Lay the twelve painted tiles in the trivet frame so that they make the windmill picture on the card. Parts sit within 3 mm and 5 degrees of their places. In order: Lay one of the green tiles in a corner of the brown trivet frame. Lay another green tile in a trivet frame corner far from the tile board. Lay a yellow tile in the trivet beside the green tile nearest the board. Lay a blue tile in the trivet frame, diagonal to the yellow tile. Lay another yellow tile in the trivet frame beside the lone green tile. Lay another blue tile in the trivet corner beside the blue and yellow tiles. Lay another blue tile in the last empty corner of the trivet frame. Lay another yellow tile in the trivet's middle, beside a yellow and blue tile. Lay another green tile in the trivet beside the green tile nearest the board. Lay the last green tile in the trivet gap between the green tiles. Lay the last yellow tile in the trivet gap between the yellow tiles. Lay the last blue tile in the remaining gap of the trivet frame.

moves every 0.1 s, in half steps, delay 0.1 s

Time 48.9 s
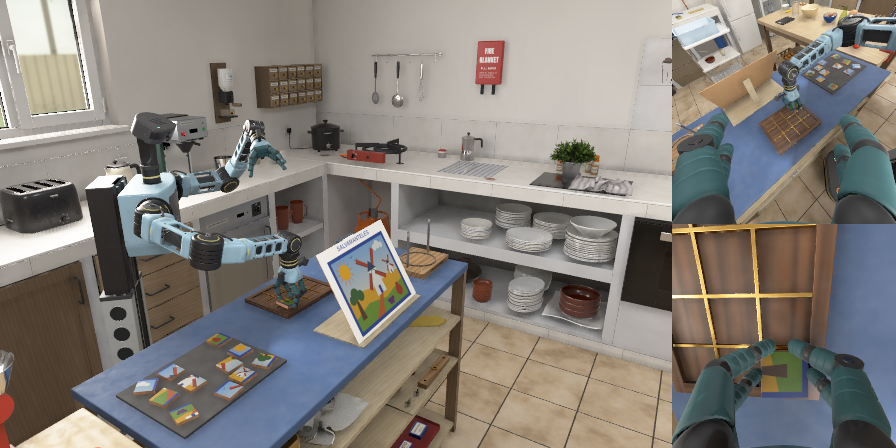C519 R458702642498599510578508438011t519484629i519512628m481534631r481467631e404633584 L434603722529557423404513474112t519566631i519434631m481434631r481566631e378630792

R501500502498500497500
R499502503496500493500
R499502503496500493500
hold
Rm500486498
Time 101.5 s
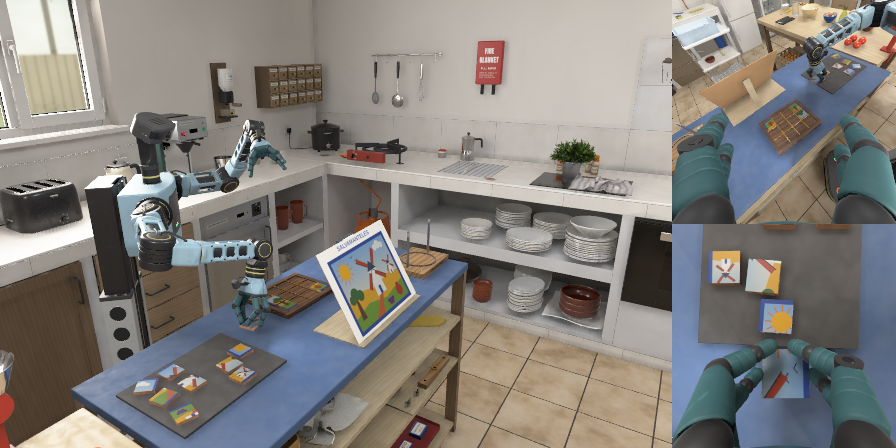C519 R430691593484593468416504555010t519486629i519512628m481535631r481469631e382622565 L434603722529558424404514474112t519566631i519434631m481434631r481566631e378630792

R511500653506506494500
R512502654506504494500e593482571
R512504654508504493500
R511504653508504493500
R511506653506506494500
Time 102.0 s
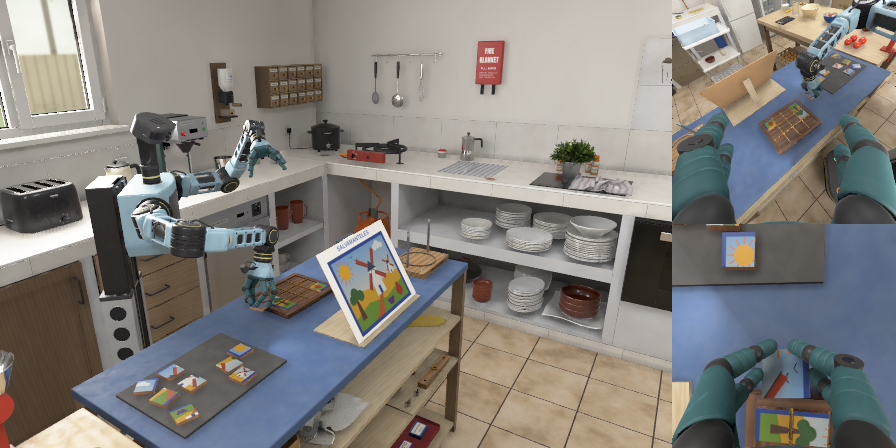C519 R434691623487595472418506558010t519486629i519512628m481535631r481469631e400619579 L434603722529558423404513474112t519566631i519434631m481434631r481566631e378630792

R511510653506506494500
R511512653508506493500
R510516646
R508518627506504494500
R504518601
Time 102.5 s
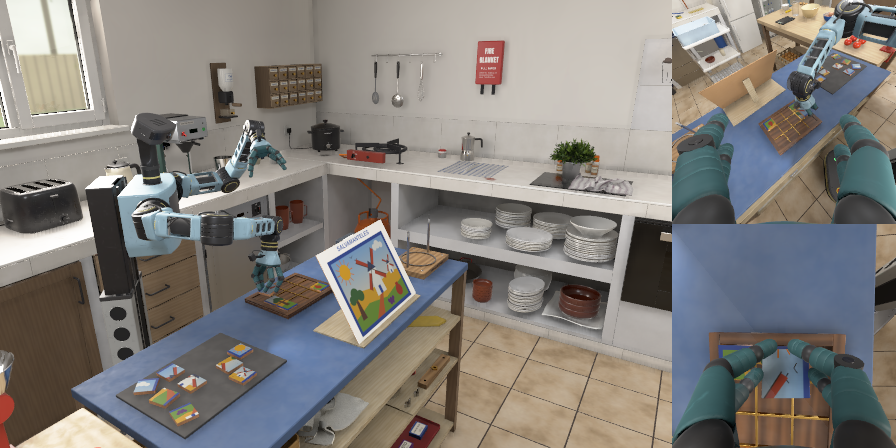C519 R436694652489596475421507561010t519486629i519512628m481535631r481469631e414620600 L434603722529558423404513474112t519566631i519434631m481434631r481566631e378630792

R503518570505502497500
R501514546
R500512525
R500510512503500498500
hold
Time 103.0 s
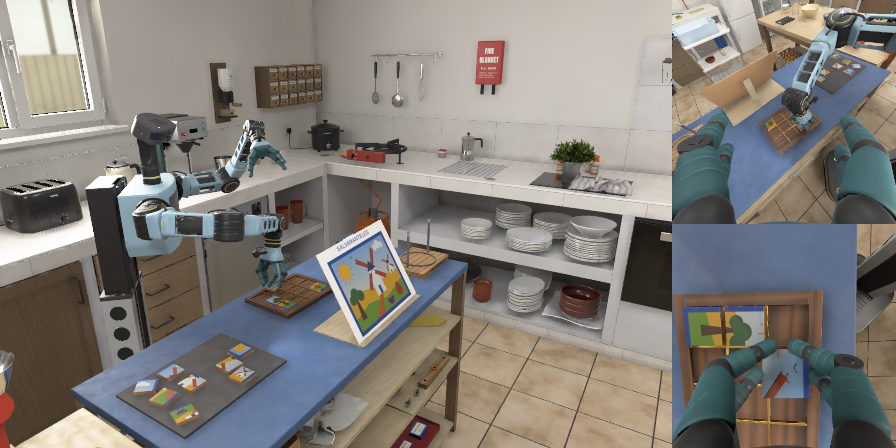C519 R437697664490597477421507562010t519486629i519512628m481535631r481469631e417622608 L434603723529557423404513474112t519566631i519434631m481434631r481566631e378630792

R498502501
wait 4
R498500497
hold
hold
hold
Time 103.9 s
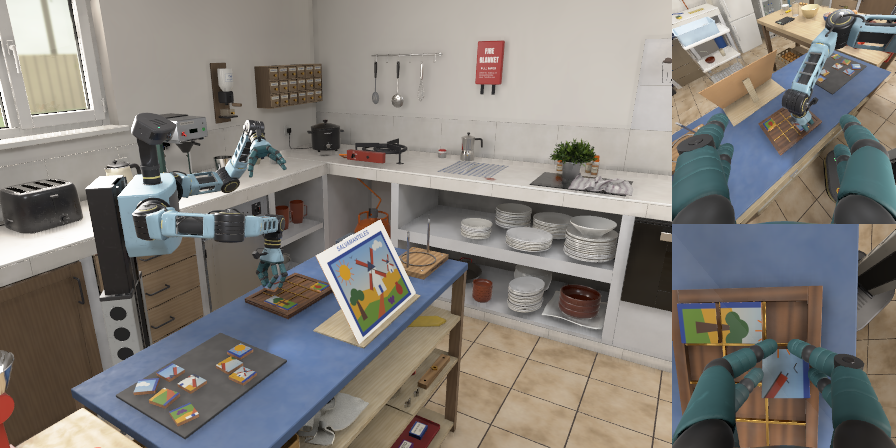C519 R437698664491597477422507562010t519486629i519512628m481535631r481469631e417623608 L434603723529557423404513474112t519566631i519434631m481434631r481566631e378630792

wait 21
R497506499
R497514499499502498500
R497518499
R497516499
R497510499500500500500
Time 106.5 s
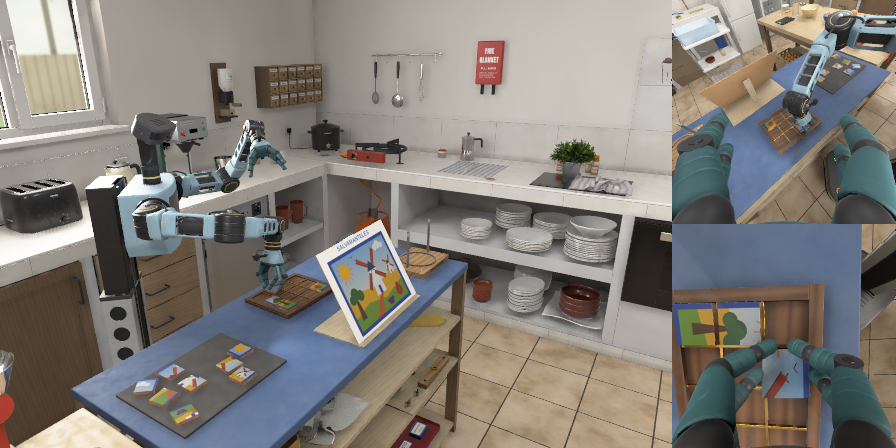C519 R437700664491597477422507562010t519486629i519512628m481535631r481469631e417624608 L434603723529557423404513474112t519566631i519434631m481434631r481566631e378630792

R495504498
R493500499
R492500498
R494500497502500503500
R495502496505500504500e501496497
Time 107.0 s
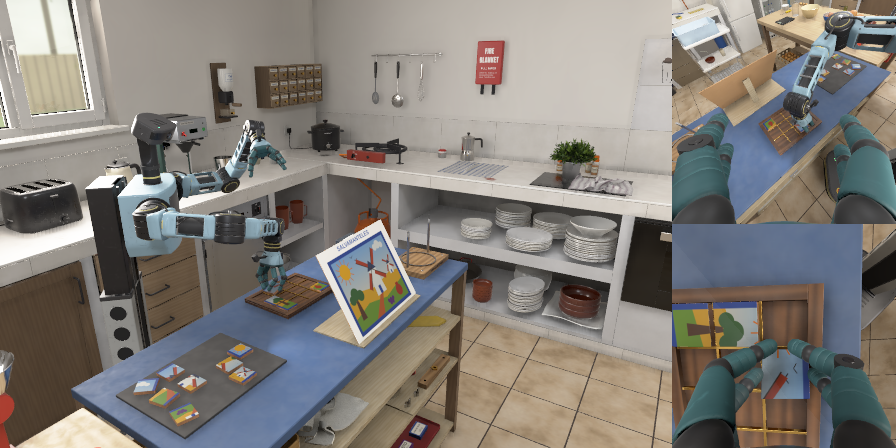C519 R437701664491597477422507562010t519486629i519512628m481534631r481468631e417624608 L434603723529557423404513474112t519566631i519434631m481434631r481566631e378630792

Re498498497
R496502498502500503500
hold
hold
hold
